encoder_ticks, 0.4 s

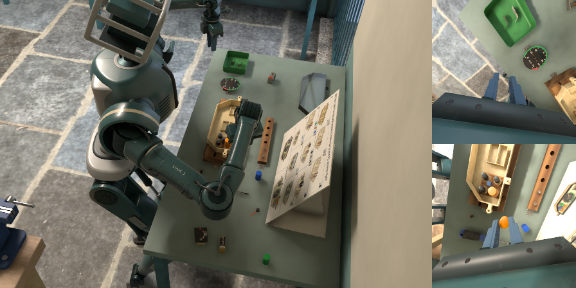R joints 78 39 -73 116 -87 90 149, 377 -79 128, -8 24 -97, 96 30 0, 20. L joints 120 107 -105 126 -89 106 -132, 270 450 150, 1 0 -100, 46 -89 1, 22. Torso joints 379. Base. Camera 283 -1110 1256, 1 68 -74, 100 2 3
2935,2488,1216,3367,1060,3072,3744,20,3411,3264,857,3482,1038,3250,542,22,379,0,0,2048

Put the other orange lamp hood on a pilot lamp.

2949,2315,1175,3310,1051,3067,3709,15,3410,3265,856,3482,1037,3248,542,22,380,0,0,2048
